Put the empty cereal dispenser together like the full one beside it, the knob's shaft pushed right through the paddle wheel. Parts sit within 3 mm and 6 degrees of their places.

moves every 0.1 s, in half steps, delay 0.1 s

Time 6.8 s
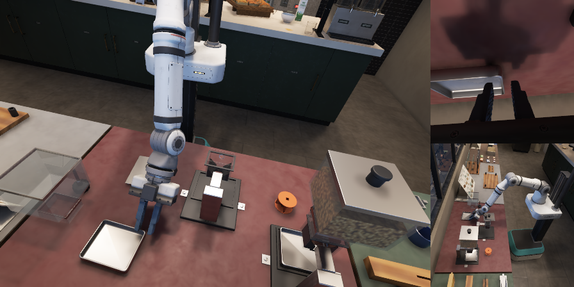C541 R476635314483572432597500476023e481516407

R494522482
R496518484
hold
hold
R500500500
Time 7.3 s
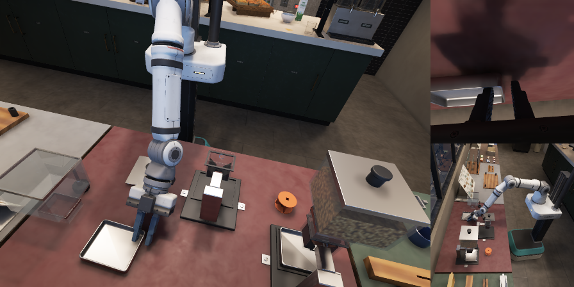C541 R475640310483572432597500476023e481523405

R500500500
R500500500500500500476
hold
hold
hold
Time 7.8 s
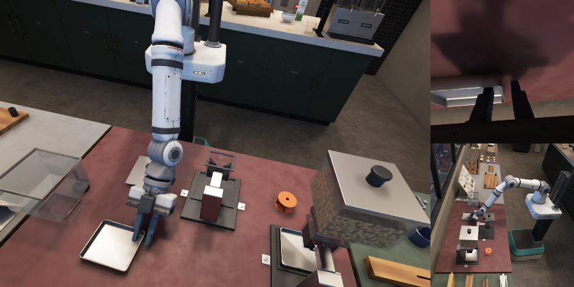C541 R475640310483572432597500476018e481523405

hold
hold
hold
hold
R500478500
R500456500
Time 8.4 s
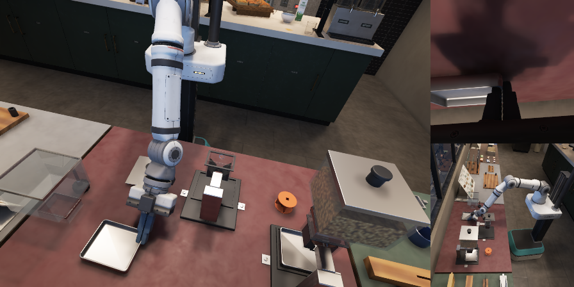C541 R475640310483572432597500476002e481523405

R500446502
R502452508500502498500
R508452520502504494500
R513448538506508490500
R521442562508512488500
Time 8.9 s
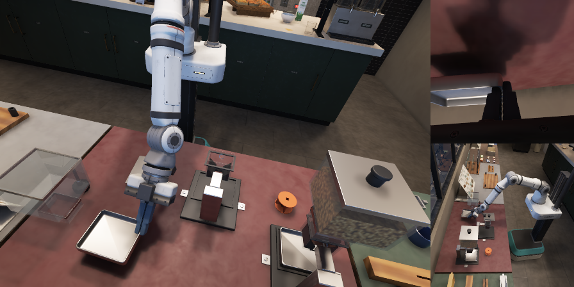C541 R476628311484573433597498475002e481513408

R524438579510514484500
R526438591510516482500
R524442599510518482500
R524448603510518484500
R526454605512516486500
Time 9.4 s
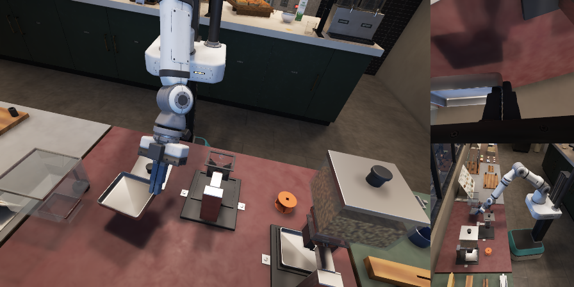C541 R482613332487580441591487462002e483490420

R532464607512514486500
R537474609512510488500
R543488609512506492500
R549500607512502496500
R556512603512498500500
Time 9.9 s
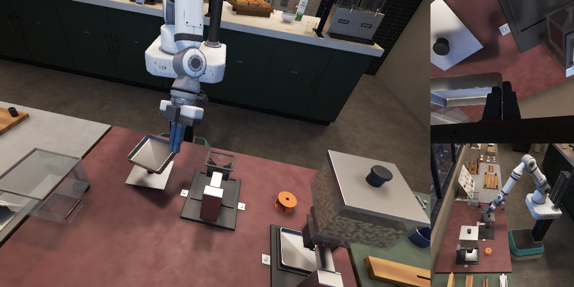C541 R491604359490586451585481451002e487474434

R560522597512492504500
R566534592512486508500
R568542584512480512500
R570548576508476514500
R572552570506472514500
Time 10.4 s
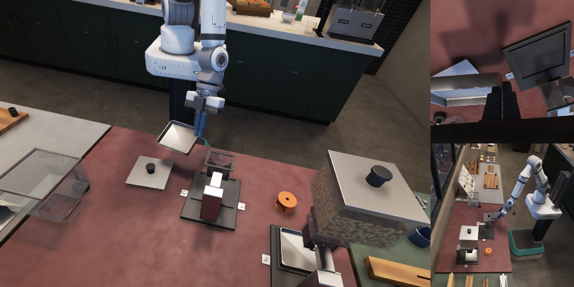C541 R507611384490590459590490457002e499472440

R574554566504470516500
R575556562500468516500
R573552552496468516500
R569544538492472514500
R562530515486480510500
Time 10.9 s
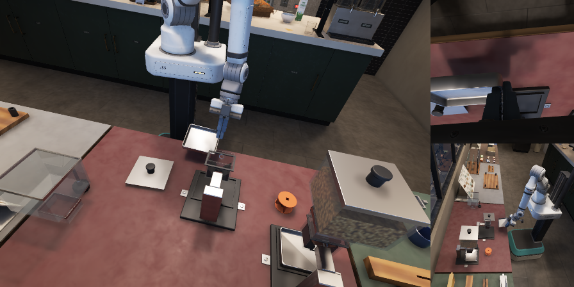C541 R526625400488589457598504482002e521482442

R550516491484490504500
R539500465480498500500
R531488443476506497500
R528484421474510495500
R524484409474512493500
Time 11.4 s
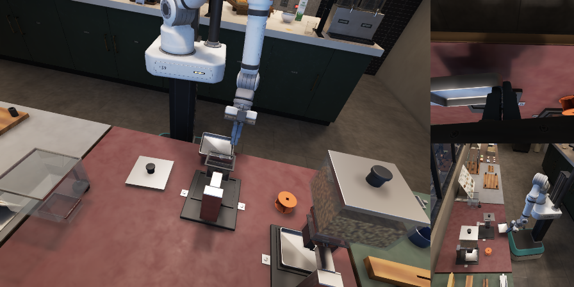C541 R539628396489581442599506489002e532490443

R510498412480510496500
R498510420488506498500
R490520422
R486522420
R484518428
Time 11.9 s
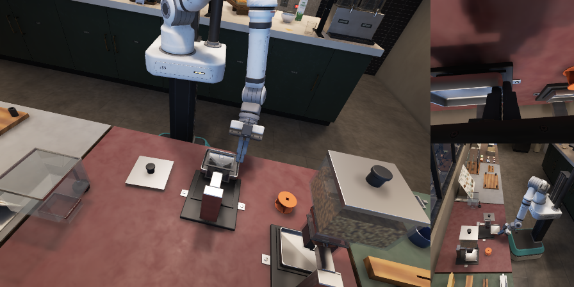C541 R541629373487572432598500481002e530498435

R485512444
R493504468
hold
hold
hold
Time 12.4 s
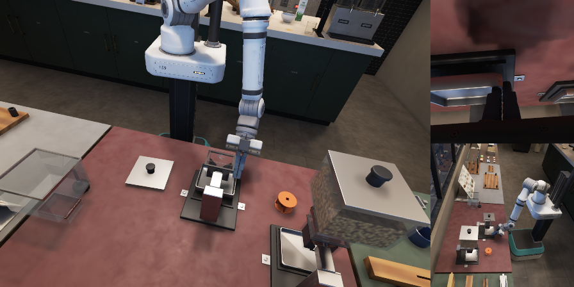C541 R539632361487572432598500481002e526503429

hold
hold
R496504488496500502500
R495512476492500504500
R494516480492500506500
R496512490494500506500
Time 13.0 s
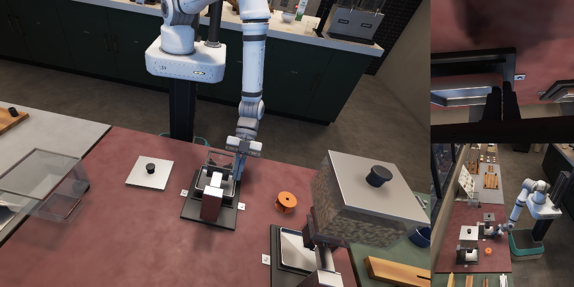C541 R538633359486570430598501481002e526506428

R498508498
R498510502498500502500
R502506502
R506502504
R506500504500502500500
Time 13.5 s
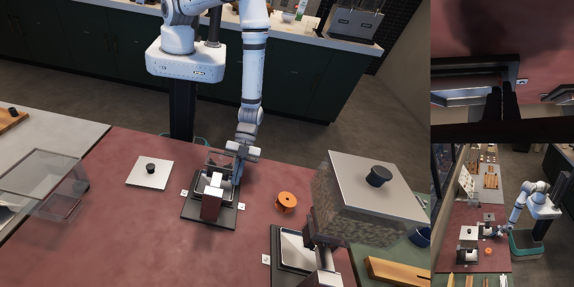C541 R538636357484568428598503482002e528510427

R504500504
R502502500504500498500
R500504500506500494500
R498504500504500494500
R498504498502500496500
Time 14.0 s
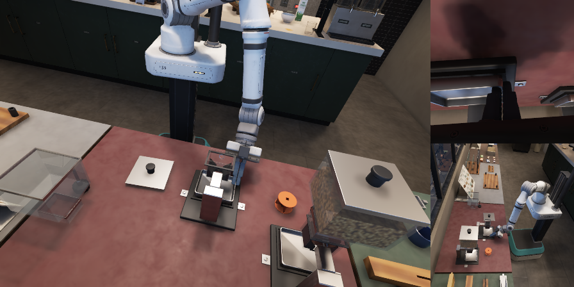C541 R538637358485570430598502481002e527509426

R498504498502500498500
hold
hold
R498504498500500500512
hold
hold
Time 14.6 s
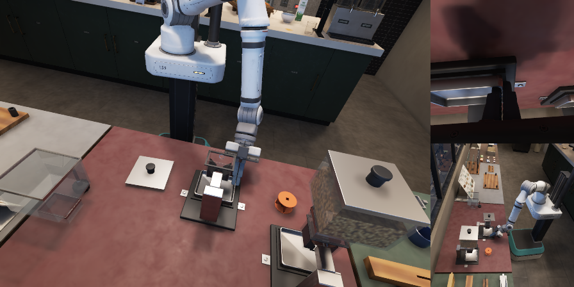C541 R538637358487572431598500481002e526509426

hold
hold
hold
hold
hold
R504488512500500500504
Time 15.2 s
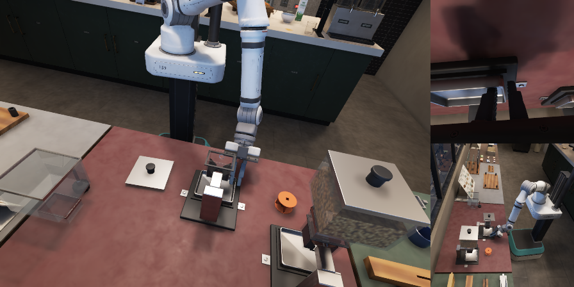C541 R538637358487571431598500481013e526509426

R507474526
R515470526498498500500
R526476517496496500500
R544482507494492502500
R564482499492490502500
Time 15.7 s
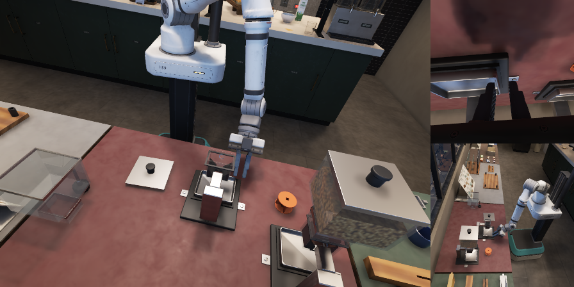C541 R542632362488570430599500483017e528504430

R586480498490486502500
R598480498490484502500
R602484500488484500500
R600490502488484500500
R586502502490486500500
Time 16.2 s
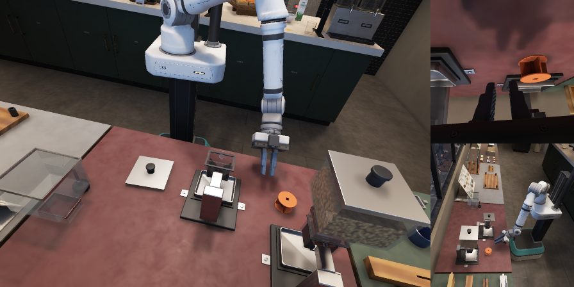C541 R566627362497563423600500496017e537506436

R568514500492488500500
R544526495494492500500
R524530493
R510522494498498500500
hold
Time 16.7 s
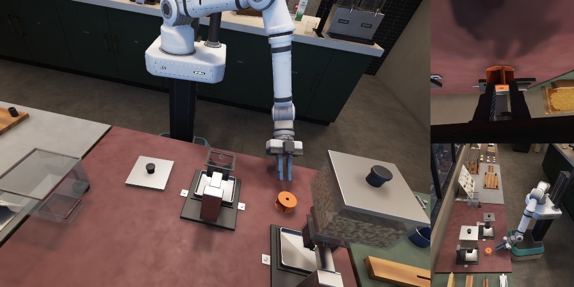C541 R579632362502559419600500503017e544515439

hold
hold
R502512480500508500500
R505522460500514498500
R503528454500512498500
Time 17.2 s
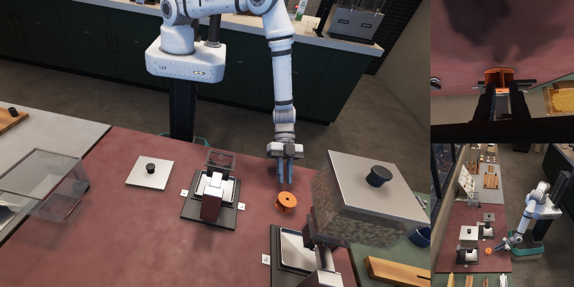C541 R580634359500559419600500500017e545518438

R499524460500506500500
R499520470
R501516478
R498510488
hold
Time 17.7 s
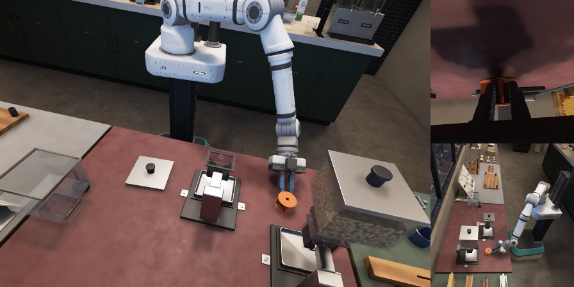C541 R580640350497559419600500496017e544528434

R500500500
hold
R500500500500500500482
hold
hold
hold
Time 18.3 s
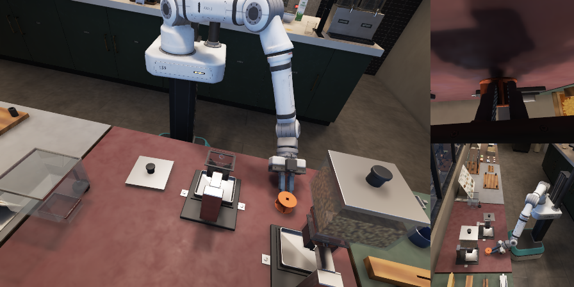C541 R580640350497559419600500496010e544529434

hold
hold
hold
hold
R500480500
R500458500
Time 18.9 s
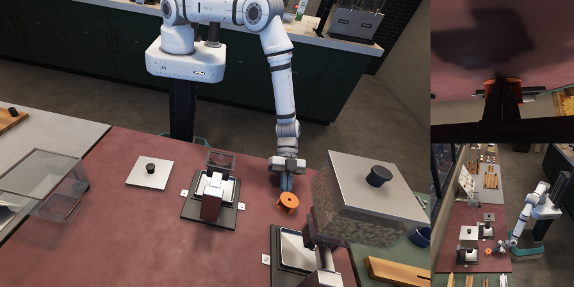C541 R580640350497559419600500496001e544529434

R500440500502494506500
R500440502504488512500
R498452502504482520500
R498466504503478526500
R498472504505474528500
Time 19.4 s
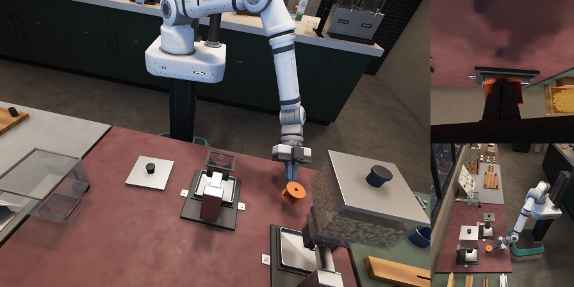C541 R579627350498560420599510506001e542517435

R498474506505474528500
R496476506505474526500
R496480506503474526500
R498480506503472526500
R498480506503472526500
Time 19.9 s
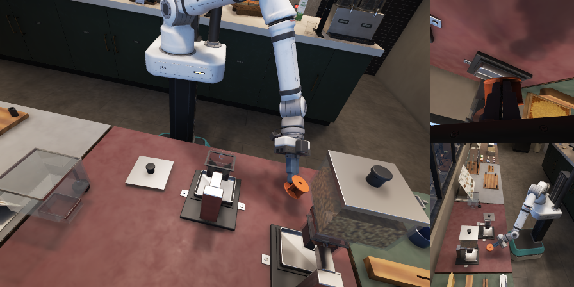C541 R579621352502563423589534530001e539509436

R496478506503472526500
R494480508503472526500
R492480506503472526500
R492480506503474526500
R490480506503474526500
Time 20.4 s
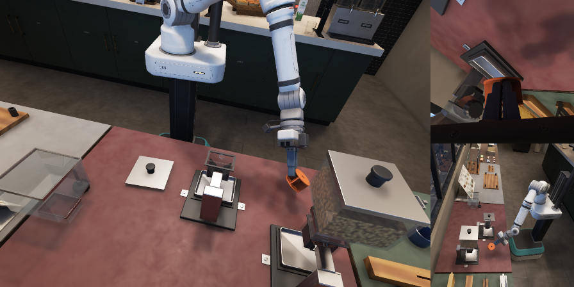C541 R577615353506566425568552551001e536503437

R488480506503474528500
R486478506503474528500
R482478506503474528500
R480476504503474528500
R478476501503474528500
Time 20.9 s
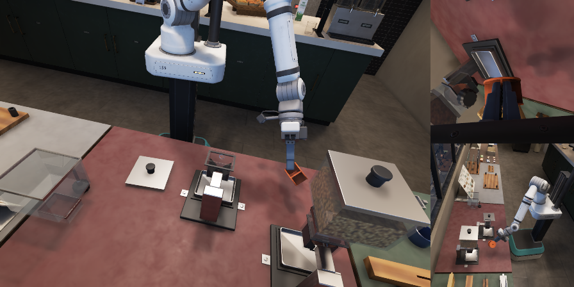C541 R573610355506570429539564566001e532496438

R474474501503474528500
R472472501503474528500
R468472501503474528500
R466472501503476528500
R462470499505476528500
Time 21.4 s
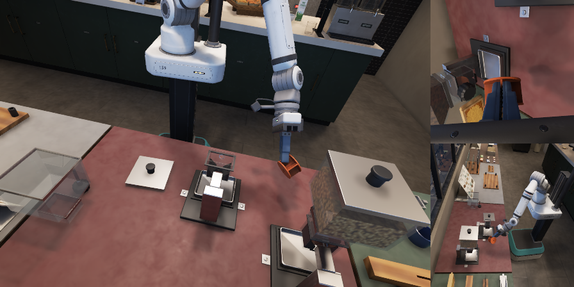C541 R566603355504573432505568573001e527489440

R460470501507476528500
R456468501507476528500
R452468501507476530500
R452468501509474528500
R456470503509474528500
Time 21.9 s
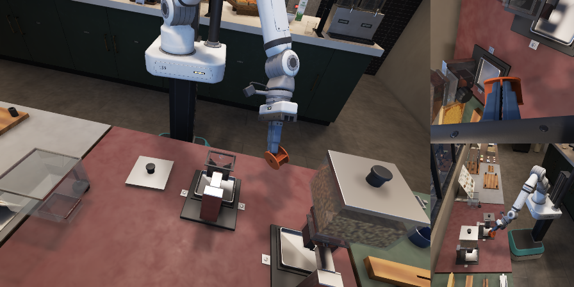C541 R555595355498577437472560575001e519481442

R458470503509474526500
R462472503507472526500
R466472503507472524500
R470476503507470524500
R476478503507470524500
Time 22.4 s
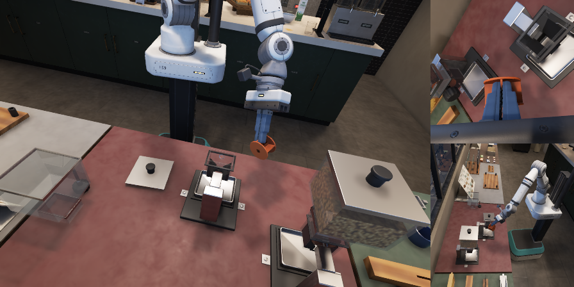C541 R545587356495581442442545568001e512474444

R480480502505470524500
R484480500503470524500
R486482498503470524500
R490484496503470524500
R492486494501470524500
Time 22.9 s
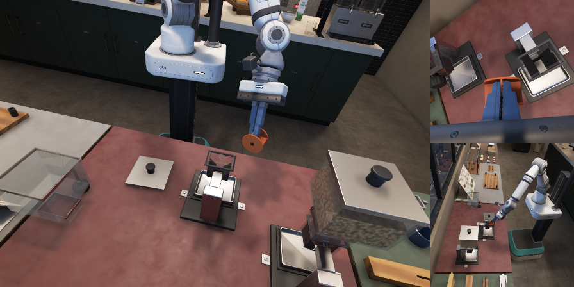C541 R540583356493582444417527550001e508471446

R492490494501470524500
R488494494501470524500
R478500491501472522500
R466508489502474520500
R460518491502482514500
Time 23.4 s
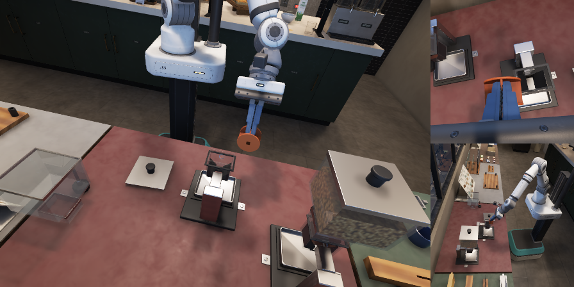C541 R536581354490581443404507526001e507470446

R460524493502488508500
R474518497
R490506500500498502500
hold
hold
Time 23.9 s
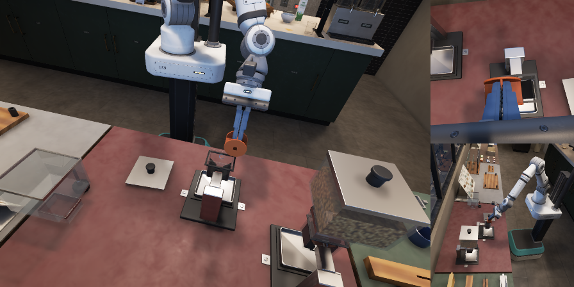C541 R529585353490581443402501518001e505471444

R482502494
R464506491
R460512493
R470518497
R482532500500502502500
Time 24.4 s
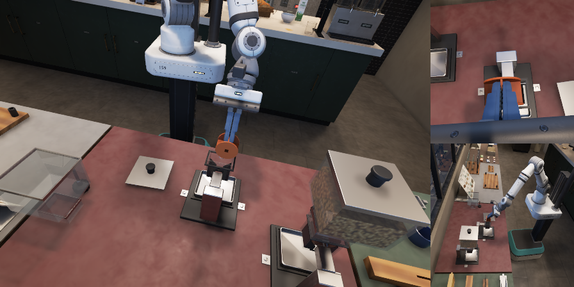C541 R523587351490581443402501518001e502471442

R492546502
R498552500
R500548500
R500538500
R500530502
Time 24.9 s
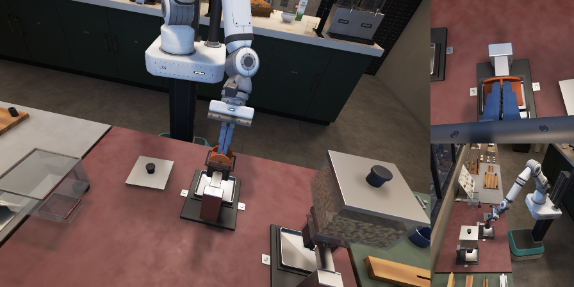C541 R521599351489581443402500519001e504477437

R500520502
R500516502
R500508500
hold
hold
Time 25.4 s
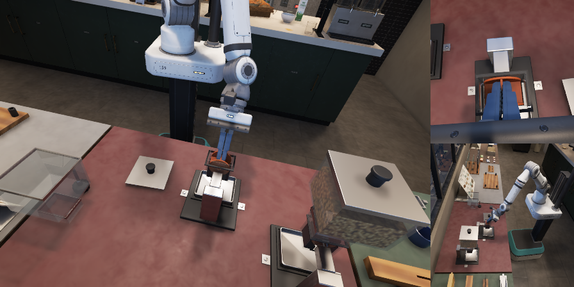C541 R522603351489581442402500519001e505480434

R498502500500500500513
hold
hold
R500502500
hold
hold
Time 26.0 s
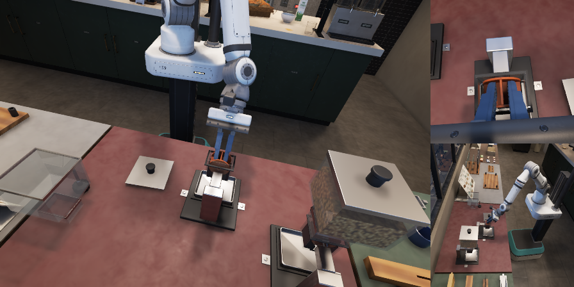C541 R521603351489581442402500519014e505480434

hold
hold
R502476508
R502454514500500500540
R500448516500500500540
R492460514500500500540
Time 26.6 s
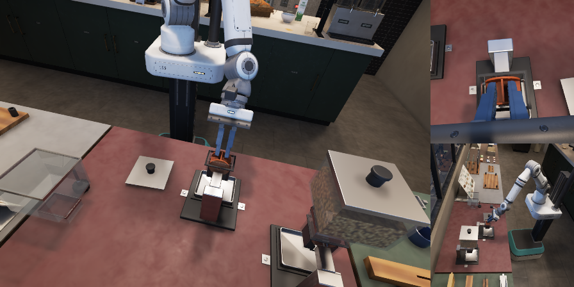C541 R522599352489581442402500519014e504477437

R476474511498502502540
R454484513498502502538
R432492518498502502500
R411500522498504504500
R401508522496504508500
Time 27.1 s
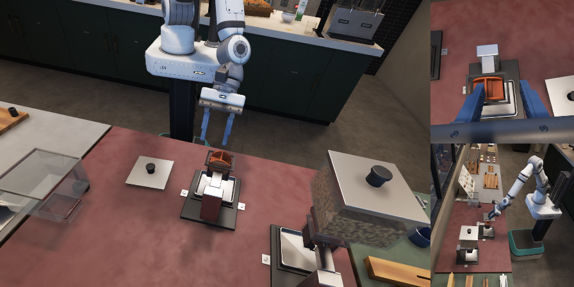C541 R513592356488580441402499520051e499470442

R397518522496502510500
R396526520496502514500
R394530516496500516500
R398534512492496518500
R400538510490494518500
